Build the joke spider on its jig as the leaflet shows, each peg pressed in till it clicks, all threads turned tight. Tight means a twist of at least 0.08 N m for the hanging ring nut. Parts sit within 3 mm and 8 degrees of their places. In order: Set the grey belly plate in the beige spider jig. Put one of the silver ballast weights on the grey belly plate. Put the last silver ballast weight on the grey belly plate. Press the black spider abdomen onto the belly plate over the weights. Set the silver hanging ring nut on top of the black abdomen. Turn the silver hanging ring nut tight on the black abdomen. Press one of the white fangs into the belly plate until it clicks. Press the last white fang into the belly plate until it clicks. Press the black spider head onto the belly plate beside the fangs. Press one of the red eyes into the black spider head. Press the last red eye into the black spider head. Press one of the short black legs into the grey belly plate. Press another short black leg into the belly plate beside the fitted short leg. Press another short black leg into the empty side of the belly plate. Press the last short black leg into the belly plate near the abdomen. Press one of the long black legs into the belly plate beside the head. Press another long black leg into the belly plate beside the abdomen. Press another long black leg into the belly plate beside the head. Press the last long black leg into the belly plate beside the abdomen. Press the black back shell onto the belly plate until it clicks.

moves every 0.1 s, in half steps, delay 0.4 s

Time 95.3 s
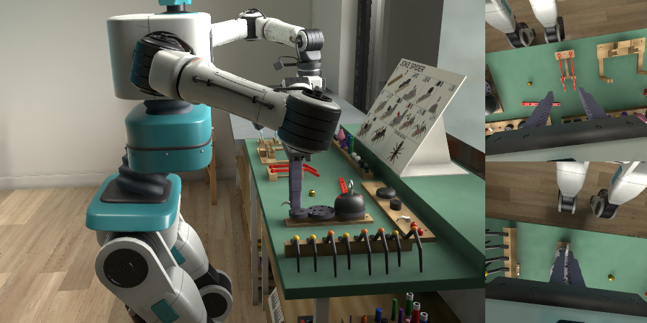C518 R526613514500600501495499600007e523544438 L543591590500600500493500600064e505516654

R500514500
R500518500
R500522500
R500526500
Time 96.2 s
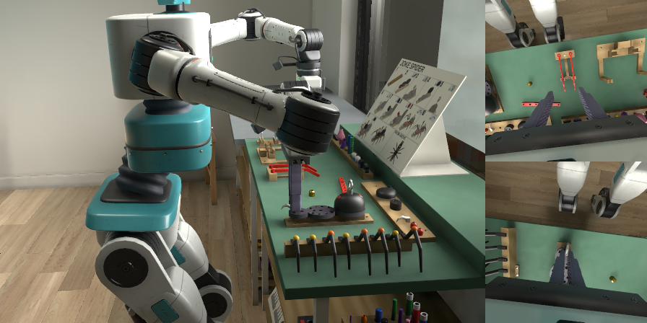C518 R526614514501600500495500600007e524545439 L543591590500600500493500600064e505516654

hold
hold
hold
R500498500500500500510
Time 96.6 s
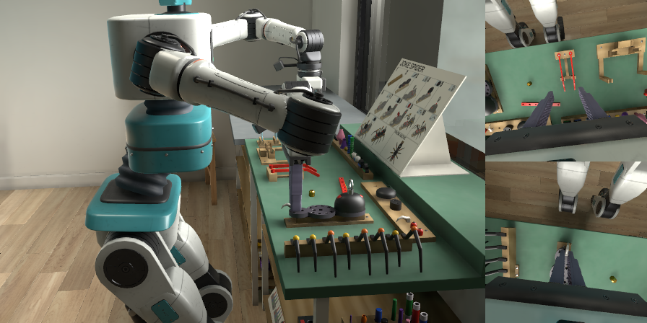C518 R527615514500600500495500600007e523545439 L543592590500600500493500600064e505516655

R500498500500500500508
hold
R500500500
R500496500
R499484502
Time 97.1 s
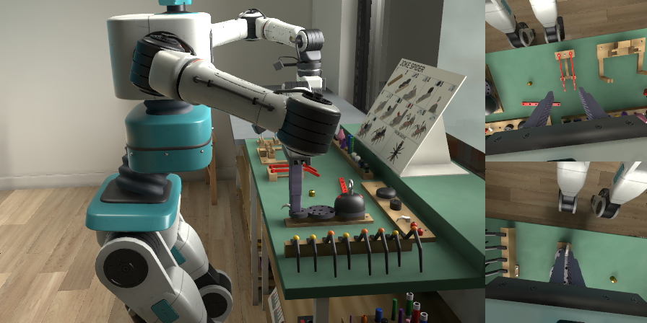C518 R527615514500600500495500600007e523545439 L543591590500600500493500600064e505516654

R500470500
R501460498
R511464491500500500503
R535480476
